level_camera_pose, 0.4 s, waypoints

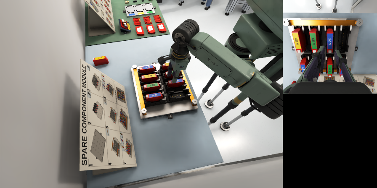R 143 594 429, 0 100 0, 18 0 -98, 29. Base. Camera 1596, -1 87 49, 100 2 0
R536649357500600500518500402029 B500500500

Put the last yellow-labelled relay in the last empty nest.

R535649357500600500518500402029 B554499500
